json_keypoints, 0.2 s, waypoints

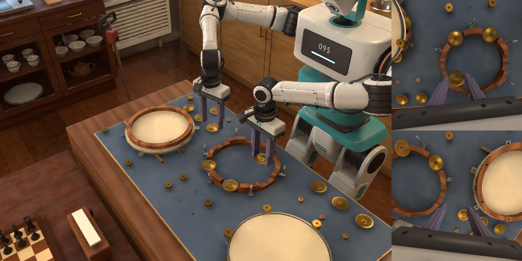R 480 -178 89, 1 1 -100, 28 -96 0, 64. L 453 71 89, -1 0 -100, 8 -100 -1, 49. Base. Camera 1104 763 953, -40 -67 -62, -84 54 -5
{"right": {"points": [479.0, -178.3, 208.9, 468.3, -137.4, 89.1, 491.8, -217.9, 88.8]}, "left": {"points": [454.7, 70.9, 208.6, 456.2, 37.1, 88.4, 450.7, 105.8, 88.8]}, "base": [0.0, 0.0, 0.000]}

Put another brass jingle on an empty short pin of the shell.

{"right": {"points": [447.2, -217.7, 208.8, 439.2, -176.7, 88.8, 454.6, -259.2, 88.9]}, "left": {"points": [461.0, 20.1, 208.8, 463.0, -11.4, 88.8, 458.6, 51.9, 88.9]}}
